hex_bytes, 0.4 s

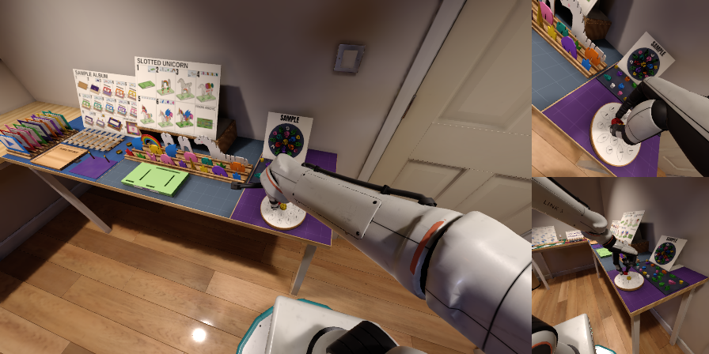R 34 546 421, 0 100 2, 11 -2 99, 6, tips 22 46 177, 22 85 179, 9 62 96, -14 58 85, -31 58 77. Camera 611, 0 71 70, 100 0 0

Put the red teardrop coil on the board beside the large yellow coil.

8127A78187FB7EE7C4FFF800800800800800800800800800800800800800800800
